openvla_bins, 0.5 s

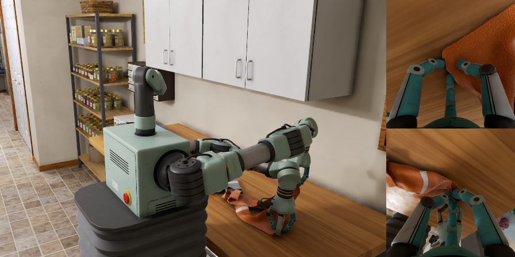R 408 224 1471, -10 94 32, 54 32 -78, 3, tips 0 -6 148, 11 5 148, -6 9 147. L 326 384 1380, -6 94 34, -65 -30 70, 28, tips 0 22 146, 19 -11 146, -19 -12 146. Base. Camera 765, 1 -96 -28

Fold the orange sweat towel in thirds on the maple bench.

128 128 128 128 128 128 45 128 128 128 128 128 128 128 128 128 124 127 133 132 127 133 23 128 123 129 124 131 128 132 130 128 128 128 128
